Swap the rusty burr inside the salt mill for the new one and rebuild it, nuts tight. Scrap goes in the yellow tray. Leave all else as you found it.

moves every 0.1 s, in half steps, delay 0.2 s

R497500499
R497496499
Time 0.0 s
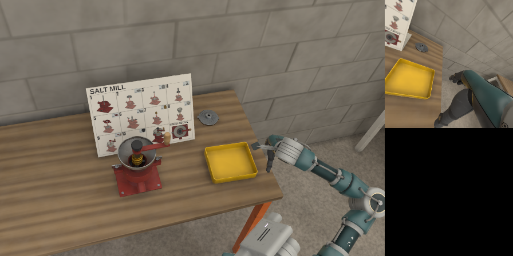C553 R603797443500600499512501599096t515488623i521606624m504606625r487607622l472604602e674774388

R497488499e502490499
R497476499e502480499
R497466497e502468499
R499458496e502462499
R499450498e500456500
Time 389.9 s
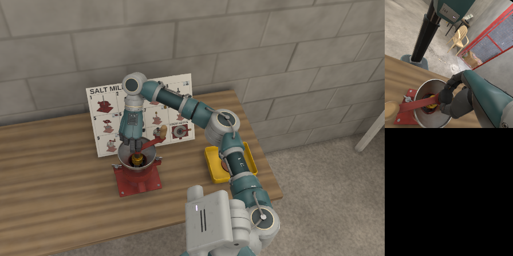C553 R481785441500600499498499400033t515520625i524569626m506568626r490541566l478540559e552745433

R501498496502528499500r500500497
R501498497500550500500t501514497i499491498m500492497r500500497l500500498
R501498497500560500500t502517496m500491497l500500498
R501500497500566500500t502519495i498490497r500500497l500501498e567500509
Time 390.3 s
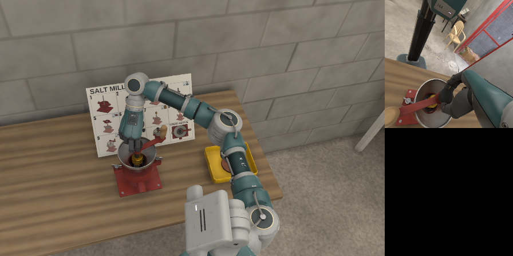C553 R481786441500600500485500401032t515522624i524569626m506569625r490540562l479540556e554746434

R501500497500586500500t503520495i498489497m499490496l500501498
R501498497500606500500t504520495r500501497l500501498e603490504
R501498497501612502500l500501498
R501498497501610502500l500501498
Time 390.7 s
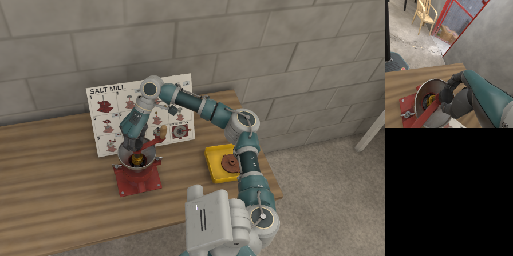C553 R481786441501600500428500430031t514522624i524569625m506568625r490541558l478541553e573746436

R501498496501602502500r500501499
R501498496500594500500
R501498496500590500500e528470495
R501498496500588500500r499501499
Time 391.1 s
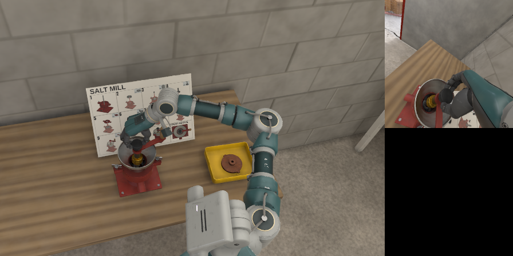C553 R481786441500600500401500488031t515523624i524569625m506569625r490542557l478542551e585743435

R500498494500590500500
R500500494500594500500
R500498494500602500500
R500498494502608499500
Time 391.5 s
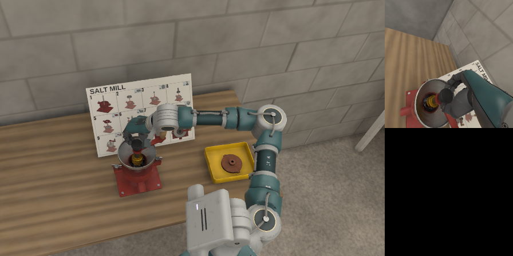C553 R482786441500600499413501550031t515523624i524569625m506569625r490543556l478542551e587738434

R498500494501612497500
R498498494501616497500e394488499
R498498494499616498500e394486493
R498500494499616498500e394462482
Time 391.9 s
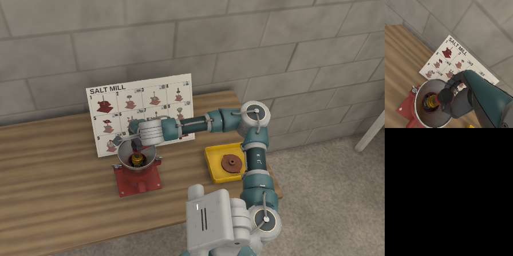C553 R482786441499600499473501596031t515523624i524569625m506569625r490543556l478542551e574736435

R498500494499614498500t503517495i499489497m500491497e397436470
R498498494501586497500t501508499i499495499m500496499e422440470
R498498494501542497500t500499500i500501500m500501500e459464480
R499498496499496498500
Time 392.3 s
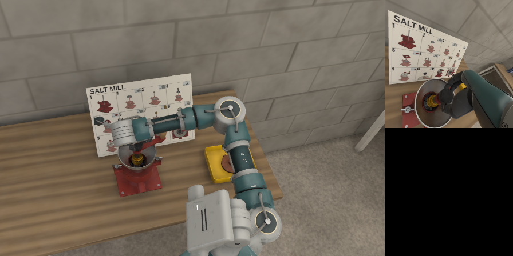C553 R482786441499600499550501586031t515523624i524569625m506569625r490543556l478542551e553728432

R499498496500462500500t501498500i500501500m500501500
R499498496500446500500t501498500i500501500m500501500
R499498496500440500500t500496500i500503500m500503500e545490508
R499498496500424500500t500495500i500507500m500507500r500500503l501498502
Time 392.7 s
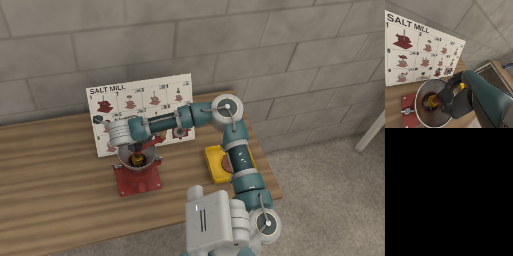C553 R482786441500600500539500592036t515521624i524572626m505572625r490543556l478542551e553723431

R499498496500402500500i499506500m501507500r500499504l501497503
R501500497501390502500t500498500i500503500m501503500r500498507l500498505e604514513
R504498499501386502500r500500504
R501498497501390502500i500499500r500500504l500500503e594520501
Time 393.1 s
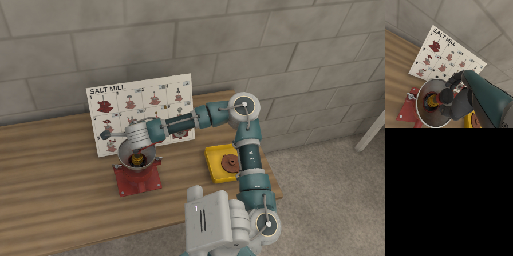C553 R481786441501600499475501597047t515516624i524578626m506578625r490541560l478539554e569723433

R499500498501398502500
R499498498501406502500r500500502l501500502
R499498498501412502500r500500502
R499498498499416503500l501500502
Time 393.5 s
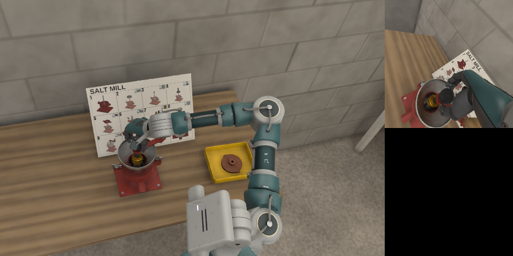C553 R482786441501600500416501554047t515516624i524577626m506578625r490541564l478539558e585727433

R500500500499418503500r500499501
R500500500501418502500e496550508
R499500498500418500500e481570511
R499500498500408500500e454582514
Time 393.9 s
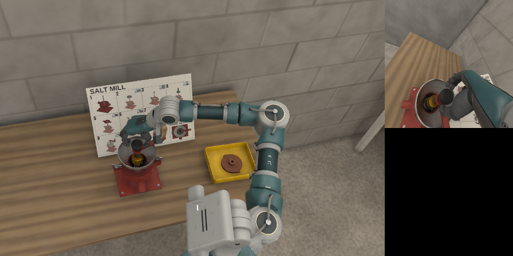C553 R482786441500600500400500497047t515516624i524577626m506578625r490541566l479539559e587734434

R499502498500396500500
R499502496500386500500
R499496496500384500500t500501500i500498500m500499500
R500498494502384499500t500505500i500495500m500495500
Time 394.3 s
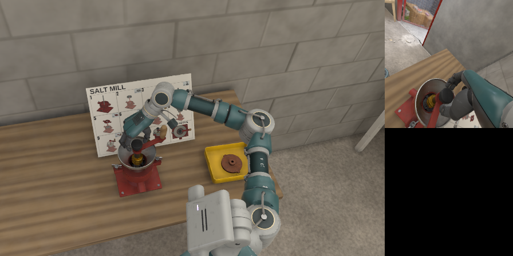C553 R482786441500600500420500440047t515516624i524577626m506578625r490540566l479539559e579745435

R501498496502386499500i500494500m500495500e381486486
R499498496501416497500t500505500i500494500m500495500
R499496498501458497500t500504500i500494500m500495500
R503498497501486497500t500499500i500494500m500495500
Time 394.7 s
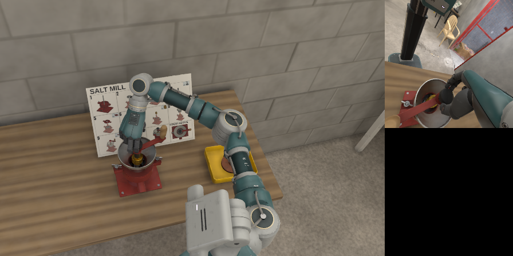C553 R481786441499600499492499400037t515520624i524571626m506573625r490540566l479539559e553745434

Ri500499500m500495500
Rt500502500i500497500m500499500
Rt501511498i499494498m500497498r500500499l500500499
R500500500502502499500t501517496i499491497m500494497r500500497l500500497
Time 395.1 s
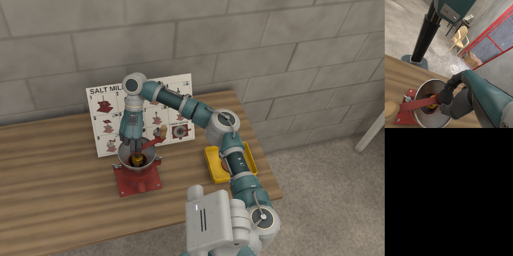C553 R481786441500600499498499400034t515520625i524569626m506569626r490540566l479539559e552745433

R499500498502518499500t501515497m500493498l501500497
R501498497502540499500t501515497i499489498m500492498r500500497
R501498497500556500500r500500497l501501497
R501498497500560500500t502517496i498489497m499491497
R499498498500576500500t504519496i498488497m499490497r500500497l500500498e577504507
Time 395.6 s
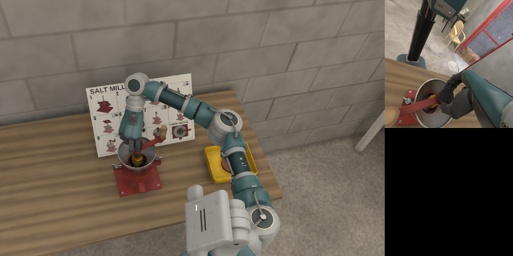C553 R482786441500600500480500402032t514522624i524569626m507569625r490540562l479539556e558746435

R499500498500598500500t504520495m499490496r500501497l500500498
R502498499501610502500l500500498e604490502
R502498499501612502500r500501497l500501498
R501498497501606502500m500490497
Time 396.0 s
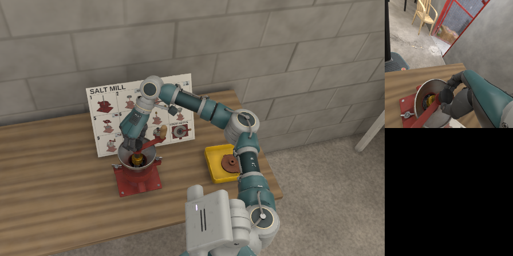C553 R481786441501600499428500430031t514522624i524568626m506568625r490541559l479540553e576746436

R501498497501598502500
R501498496500592500500r500501499l500501499
R501498496500590500500
R501500496500590500500
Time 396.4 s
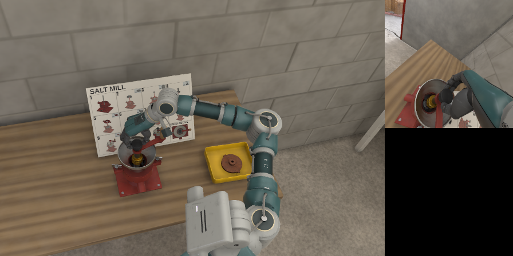C553 R481786441500600500400500496031t514522624i524568626m506568625r490541557l478540552e588742434

R501500496500592500500
R500500494500598500500
R500500494499604498500
R500500494499610498500
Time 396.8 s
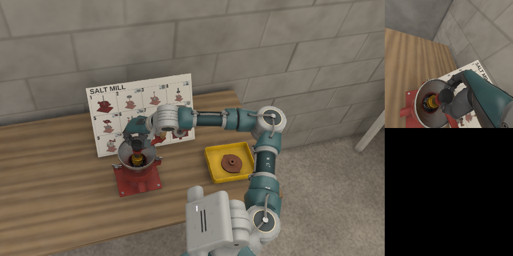C553 R481786441500600499413500550031t514522624i524569626m506569625r490542556l478541551e587739434

R500500494501614497500t505519495i498487496r499501499
R500500494501616497500e389490496
R498500494499616496500e390470488
R497500492499616496500e392444476
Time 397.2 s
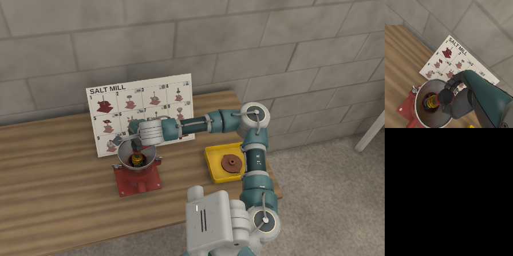C553 R482786442499600499483500598031t515522624i524568626m506568625r490543556l478541551e566736435

R497498492501604497500t502513497i498492498m500494498e409436470
R498498494501564497500t500503500i500498500m500499500e445454477
R498498494500520500500t500499500i500501500m500501500e483466487
R498498494500478500500t501498500i500501500m500501500e509456490
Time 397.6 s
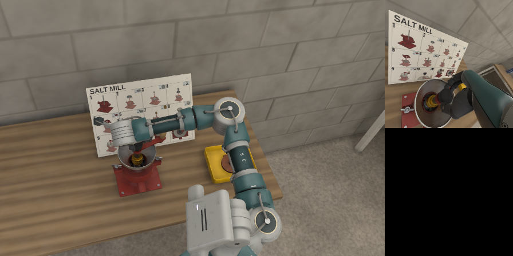C553 R482786441500600500555500583032t515522624i524569626m506569625r489543556l478541551e549726430

R498498494500452500500t501498500i500501500m500501500e528456495
R499498496500440500500t500497500i500501500m500501500
R499498496500432500500t500494500i500507499m500507499r500499502l500499501
R499500498500414500500t500496500i499507499m500507499r501497503l501498505
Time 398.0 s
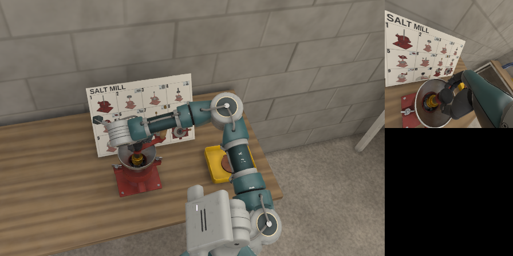C553 R482786441500600500544500590036t515520624i524572626m506571626r489543556l478541551e551719429

R501498497500396500500t500498500i499505499r500498506l500499504
R501498497501388502500i499501500m500501500r500499504
R501498497501388502500i500499500l501499504e602526507
R501500497501394502500r500500502l501499504
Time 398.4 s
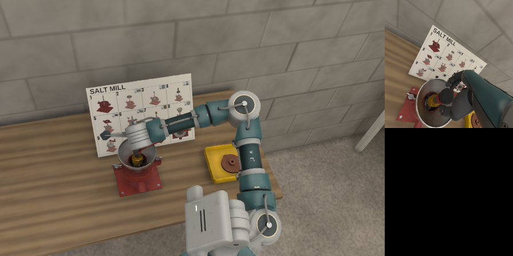C553 R481786441501600499475501597048t515516624i524579625m506579625r490540560l478540555e572721433

R499498498501400502500r500500502
R499498498501410502500r500500502
R500498500501418502500r500500502l500500501e532520500
R500498500499420503500r500500502
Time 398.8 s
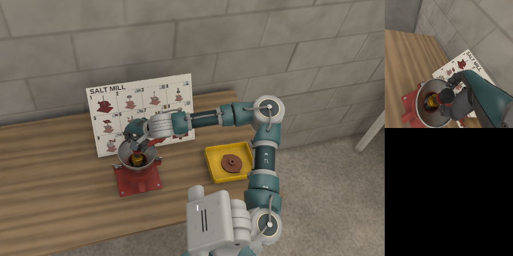C553 R482786441501600500420501561047t515516624i524578625m506578625r490540563l479539558e584725433

R499498498499420503500r500500502
R499500498500422500500e487562511
R499500498502420499500e475584513
R499502498500406500500e450586513
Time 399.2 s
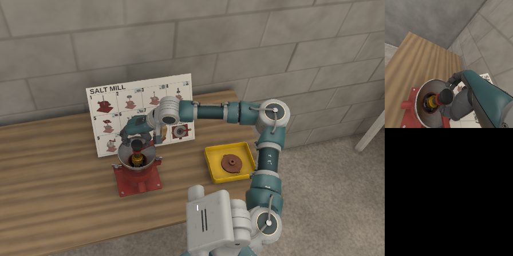C553 R482786441500600500400500499047t515516624i524578625m506578625r490540565l478539559e587734434

R501502497500392500500
R499502496500386500500
R499498496502384499500t500503500i500498500m500498500
R499498496502384499500t500505500i500496500m500496500
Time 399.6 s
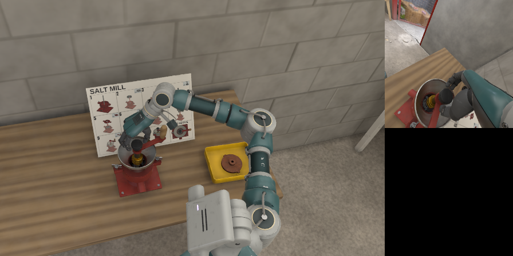C553 R482786441500600500424499435047t515516624i524578625m506578625r490540566l478539559e573746436

R499498496502390499500i500496500e387484484
R501498496501428497500t500504500i500496500m500496500
R501496497501468497500t500504500i500496500m500496500
Rt500499500i500496500m500496500
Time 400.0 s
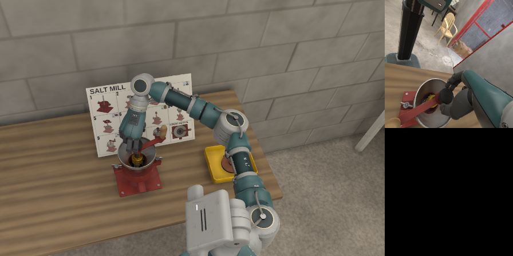C553 R481786441499600499484499401040t515520624i524574625m506574625r490540566l478539559e556746434

Ri500496500m500496500
Ri500501500m500496500
Rt500505500i500499500m500499500
Rt501513498i499495499m500497499r500500498l501501498
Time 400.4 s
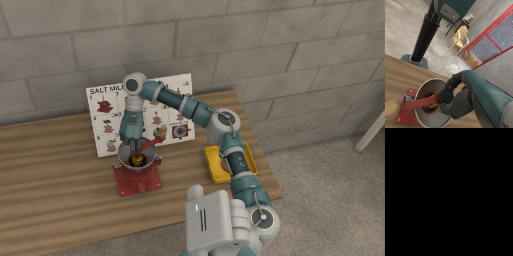C553 R482786441499600499498499400035t515519624i524570625m506570625r490540566l478539559e552745433

Rt502520496i499491498m500493497r500500497
R501498496502504499500t501513497i499494499m500494498l501501497
R501498496502524499500t501513497i499492498m500492497r500500497
R501498496500546500500t501514497m500492498r500500497l500500498
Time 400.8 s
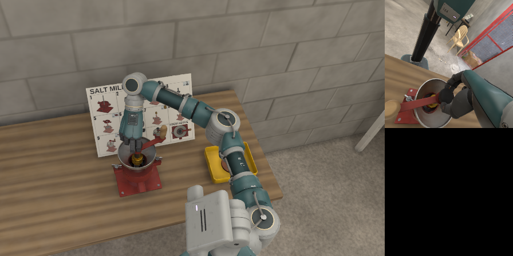C553 R482786441500600499498499400031t515523624i524570625m506570625r490540564l479540558e552744433

R501498496500558500500t501516497l500500498
R501498497500564500500i499492499r500500497l500500498e563502510
R499500498500582500500t503518495i499491498m500491497l500501498
R499500498500602500500t503520495i499490498m500490497r500501497l500501498
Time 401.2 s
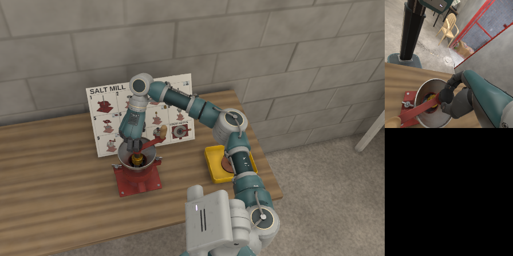C553 R482786441500600500471500404031t514523624i524569625m506569625r490540561l479540555e559746435

R501500497501610502500l500501498e600490501
R501498496501610502500r500501498l500501498
R501498496501602502500
R501500496499594503500
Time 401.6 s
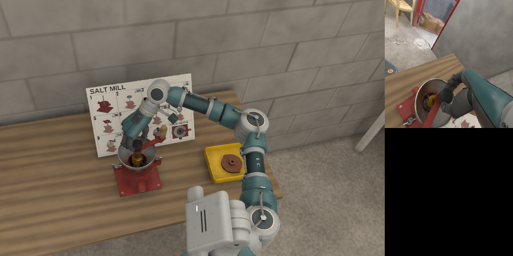C553 R482786441501600500413501451031t514523624i524569625m506569625r490541557l478541552e582743435

R501500496500590500500t504519495r500501499
R501500496500588500500
R499500496500588500500
R500500494499594498500
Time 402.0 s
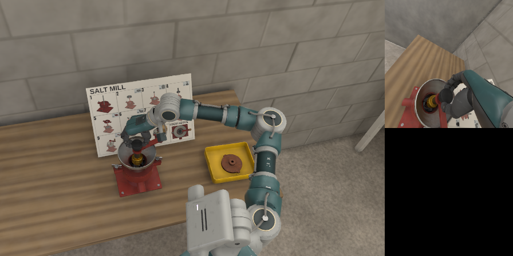C553 R482786441500600499401500517031t514523624i524569625m506569625r490542556l478542551e588739434

R498500494501600497500
R498500494501606497500
R498500494501612497500e408482504
R499500496501616497500
